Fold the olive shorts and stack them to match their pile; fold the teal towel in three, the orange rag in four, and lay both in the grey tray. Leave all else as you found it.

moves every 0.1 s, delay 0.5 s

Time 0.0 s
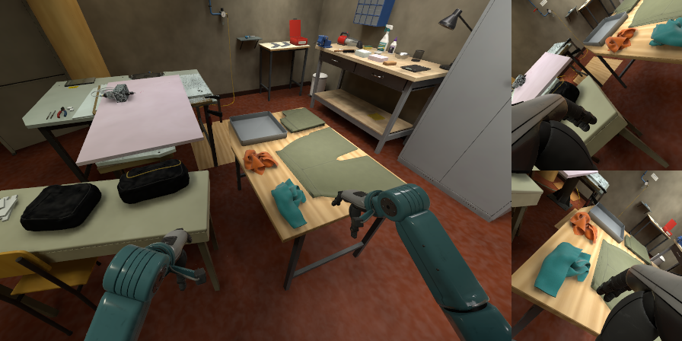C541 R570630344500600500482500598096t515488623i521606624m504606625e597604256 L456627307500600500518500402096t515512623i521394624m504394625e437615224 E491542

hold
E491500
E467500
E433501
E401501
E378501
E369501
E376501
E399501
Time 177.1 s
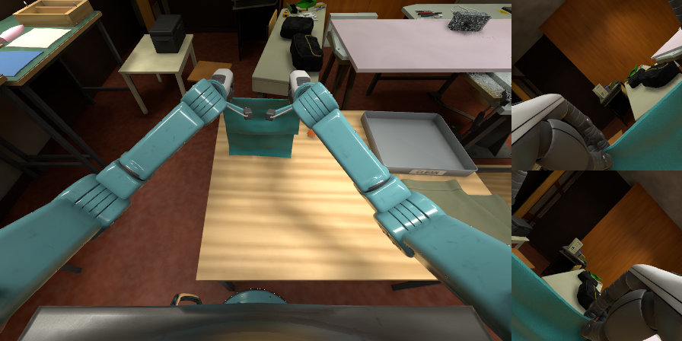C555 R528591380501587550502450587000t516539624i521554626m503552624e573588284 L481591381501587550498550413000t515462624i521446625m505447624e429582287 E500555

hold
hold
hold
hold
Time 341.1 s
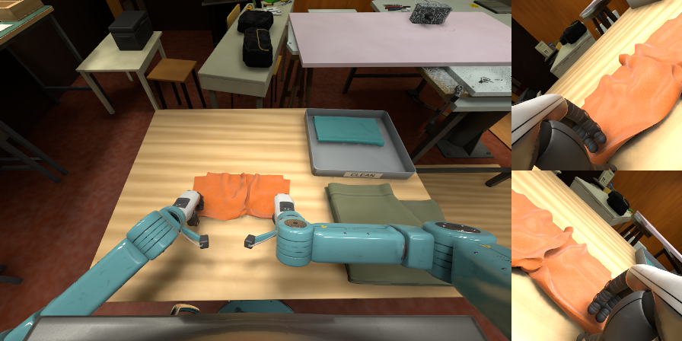C555 R519640308500600509509491599025t515527624i521567625m504566625e590592273 L459639309500600508498508400025t515475624i521434625m504435625e407601228 E500555

Rt500505500i500495500m500495500 Lt500494500i500505500m500505500
Rt500505500i500495500m500495500 Lt500493500i500505500m500505500
Rt500505500i500495500m500495500 Lt500493499i500505500m500505500
Rt500505500i500494500m500494500 Lt500492499i500505500m500506500
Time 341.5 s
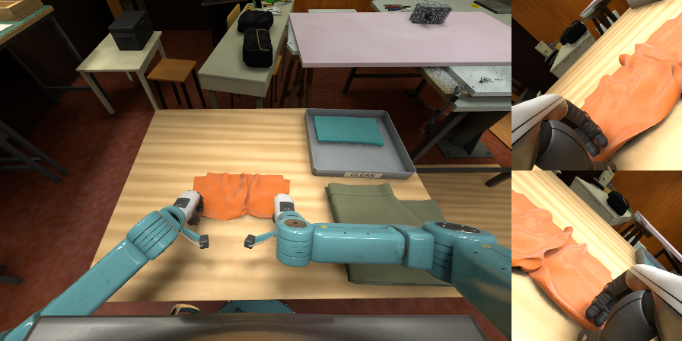C555 R519640308500600509509491599014t515531624i521560625m504560625e590592273 L459639309500600508498508400017t515471625i521439625m504441625e407601228 E500555

Rt500506500i500494500m500494500 Lt500493500i500505500m500506500
Rt500506499i500493498m500494499 Li500506499
Rt500507499i500496499m500497499 Lt500498499i500507498m500504499
Rt501518494i499489496m500493496 Lt501488496i499507497m500504497
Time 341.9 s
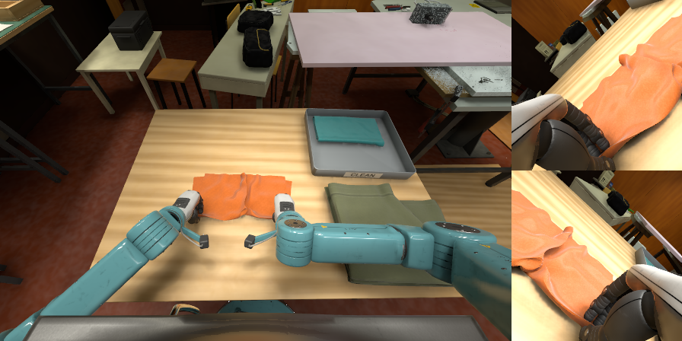C555 R519640308501600509509491599003t515537625i521555626m504555626e590592273 L459639309500600508498508400004t515465625i521445626m504447626e407601228 E500555

Rt503530487i498482492m501489494 Lt502475491i498515494m501508496
Rt504538481i497475488m501486492 Lt504464484i497521490m501512494
Lt504462481i497523488m501513493
hold
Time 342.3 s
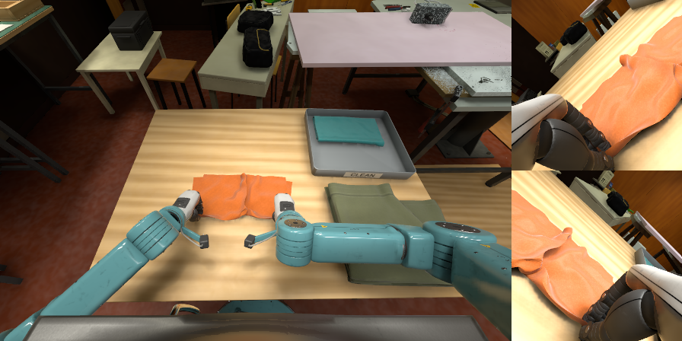C555 R519639308501600509509491599000t515536626i521551626m504552627e590592273 L459639309500600509498509400000t515464626i522447626m504451626e407601228 E500555

hold
hold
hold
hold
